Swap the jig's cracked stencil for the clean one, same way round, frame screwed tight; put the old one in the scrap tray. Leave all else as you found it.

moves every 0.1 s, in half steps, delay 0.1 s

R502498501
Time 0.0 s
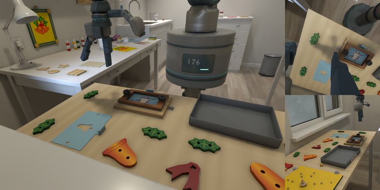C528 R464549405500600499597500474090e514409436

hold
R504498500
R505496499 B499498500
R506496497
R506496497 B498497500
R509498493 B497496500
R510498494 B497495500
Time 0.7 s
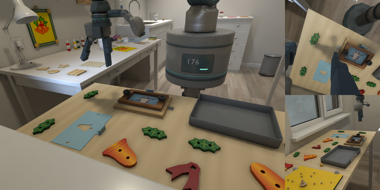C528 R464549405500600500597500474090e514409436

R510498494 B497495500
R512496491 B497494500
R514496488 B496493500
R513498489 B495493500
R514498488 B495492500
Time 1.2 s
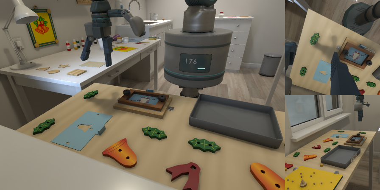C528 R464549405500600500597500474090e513409437

R517498487 B495492500
R516498484 B494491500
R518498485 B494490500
R518496485 B494489500
R517496482 B493489500
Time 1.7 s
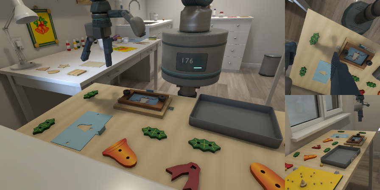C528 R464549405500600500597500474090e511408439

R521496480 B493489500
R523496481 B493488500
R522498478 B492488500
R522498478 B492487500
R524496479 B492487500
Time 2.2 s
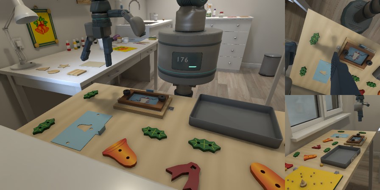C528 R464549405500600500597500474090e509408441

R524496479 B492486500
R525498477 B491486500
R525498477 B491486500
R526498476 B491486500
R526498476 B491485500
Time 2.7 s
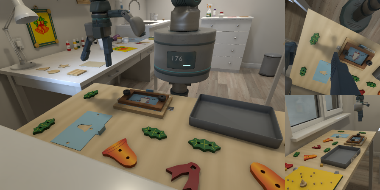C528 R464549405500600500597500474090e506408444

R526498476 B490485500
R526496476 B490485500
R527496474 B491485500
R527496474 B491484500
R527498474 B490484500
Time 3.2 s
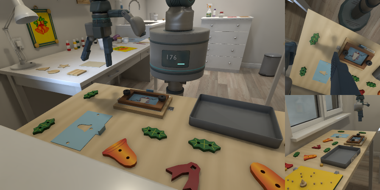C528 R464549405500600500597500474090e503408447

R526498476 B490485500
R527496474 B490485500
R528498472 B491485500
R527498474 B491484500
R526498476 B491484500
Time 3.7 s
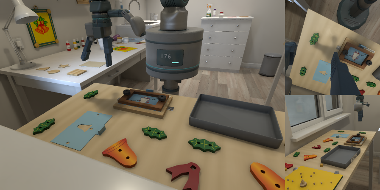C528 R465549405500600500597500474090e501408450

R526496476 B490485500
R526496476 B490485500
R526498476 B491485500
R525498477 B491485500
R523498476 B491486500
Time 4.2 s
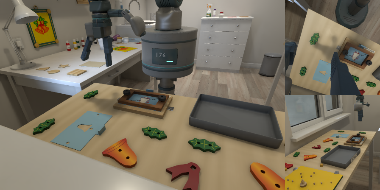C528 R465549405500600500597500474090e498409453

R525496477 B491487500
R525498477 B492487500
R525498477 B492487500
R521498480 B492487500
R520496482 B492488500
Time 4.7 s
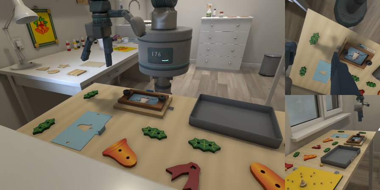C528 R465549405500600500597500474090e495410456

R520496482 B493488500
R520498482499500502500 B493488500
R520498482 B494489500
R519498483 B494490500
R516496484 B494491500
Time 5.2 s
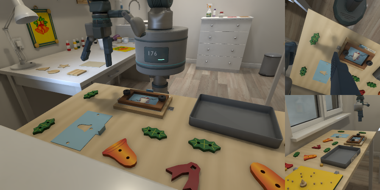C528 R465549405500600499597500474090e493410459

R515498486 B494491500
R514498488 B495491500
R513498489 B495492500
R513498489 B496493500
R512496491 B496494500
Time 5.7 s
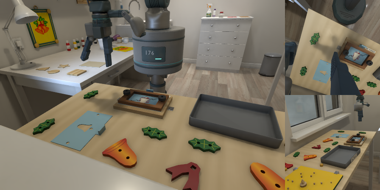C528 R465549405500600499597500474090e491411461

R512498491 B496494500
R509498493 B497495500
R507498495 B498496500
R507498495 B498497500
R506498497 B498497500
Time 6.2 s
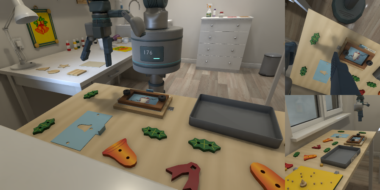C528 R465549405500600499597500474090e490412462

R504496500
R503496499 B499499500
hold
hold
hold
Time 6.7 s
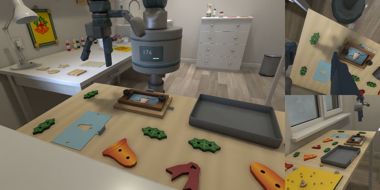C528 R465549405500600499597500474090e490412463

R503500499500510500500
R505504499500522500493
R509510496500544500500
R513516494500562500487
R514520492500576500500
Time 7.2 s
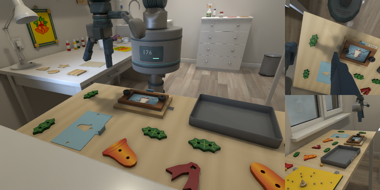C528 R466550405500600500591500459083e490413462

R514522492500584500494
R515522490499588502500
R517522491499588502494
R517524491499586502500
R515522490500586500494
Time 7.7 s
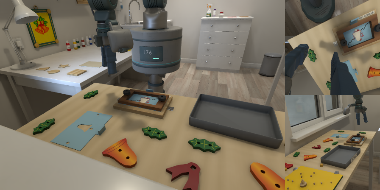C528 R469557402500600500538500408065e491417457

R515522490500586500500
R515522490499588502494
R517522491499588502500
R517524491499586502494
R515522490499586502500
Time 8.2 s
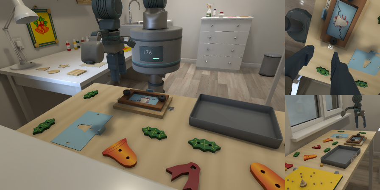C528 R473563399500600501469501405053e492422452

R514522492499586502495
R514520492499582502500
R514518492499572502500
R510512494500552500500
R505508499500534500500
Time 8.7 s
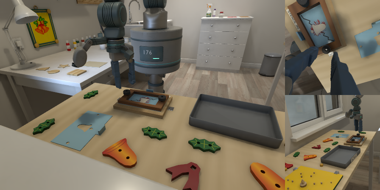C528 R477569397500600500409500458042e493426448

hold
R502498501500504500497
hold
hold
R501498503
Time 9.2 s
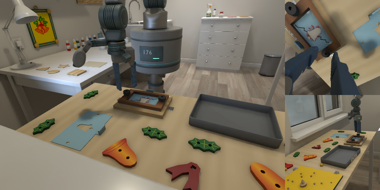C528 R477571396500600501404500473039e494427448

hold
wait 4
R502496504
hold
R501496503
hold
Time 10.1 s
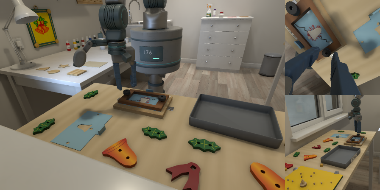C528 R478571396500600501404500473039e494427448

hold
R504506505
R505516507497500501500
R505526507
R504528505
R505524503
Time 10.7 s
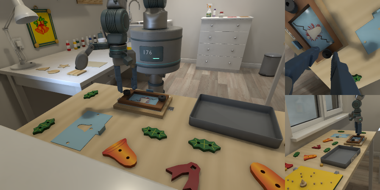C528 R478575397500600500404500473039e493429447

R503516502
R503508502
hold
hold
R502498501500500500461
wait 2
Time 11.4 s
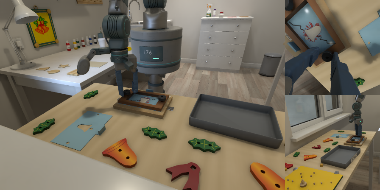C528 R479578397500600500404500473039e493432445

hold
hold
hold
hold
hold
R503498499501478498500
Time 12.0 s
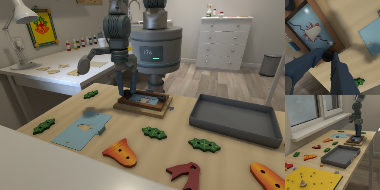C528 R479578397500600500404499473028e493432445

R502498497501450498500
R506496494501418498500
R510496492498396499500
R511496493499386497500
R513496494499384497500
